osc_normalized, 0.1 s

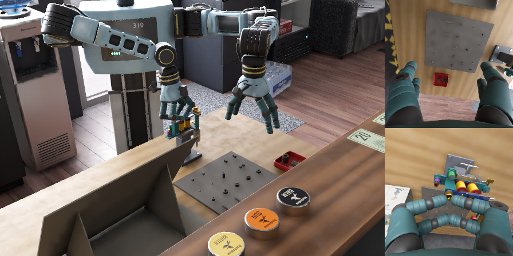R 378 137 973, 14 15 -98, -73 69 0, 4, tips 19 -10 108, 19 10 108, -19 6 107, -19 -6 107. L 560 318 1059, 0 0 -100, -72 -69 0, 112, tips 18 66 131, 19 -66 131, -19 -66 131, -19 66 131. Base. Camera 1593 21 1639, -86 11 -49, 14 99 -3

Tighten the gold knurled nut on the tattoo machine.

[0.002, -0.002, 0.012, -0.003, -0.008, -0.058, 1.00, 0.000, -0.012, 0.006, 0.000, 0.023, 0.013, 0.000, 0.016, 0.010, 0.000, -0.016, 0.010, 0.000, 0.000, 0.000, 0.000, 0.000, 0.000, -1.00, 0.000, 0.000, 0.000, 0.000, 0.000, 0.000, 0.000, 0.000, 0.000, 0.000, 0.000, 0.000, 0.000, 0.000, 0.000]
